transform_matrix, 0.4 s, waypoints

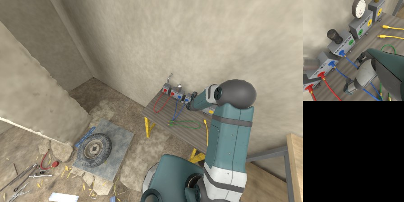R 613 193 132, 43 72 -55, 30 -69 -66, 34, tips 16 13 113, 15 79 113, 6 44 74. Base. Camera 7 206 856, 55 28 -79, 45 -89 0
matrix: 0.850 0.302 0.432 0.613 -0.120 -0.687 0.716 0.193 0.513 -0.660 -0.548 0.132; gripper: 0.034; thumb: 0.016 0.013 0.113; index: 0.015 0.079 0.113; middle: 0.006 0.044 0.074
base: 0.000 0.000 0.000

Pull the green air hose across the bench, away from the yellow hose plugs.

matrix: 0.747 0.621 0.237 0.596 0.368 -0.683 0.631 0.124 0.554 -0.384 -0.739 0.133; gripper: 0.014; thumb: 0.017 0.027 0.107; index: 0.017 0.067 0.108
